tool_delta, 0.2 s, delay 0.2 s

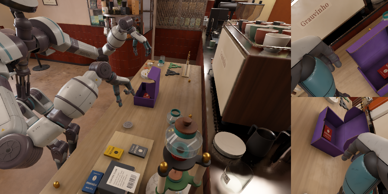R -103 518 736, 29 94 -17, 54 -1 84, 74, tips 21 -6 153, 21 122 154, 9 54 93. L -26 389 1167, 9 100 -2, -92 9 39, 68, tips 22 -14 153, 30 -102 154, 6 -102 155. Base. Camera 693, 1 57 82, 100 -1 0

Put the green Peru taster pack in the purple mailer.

R447389518512500530499t500500500i500500500m500500499 L500500500500500500501t500500500i500500500m501500500 B500500500
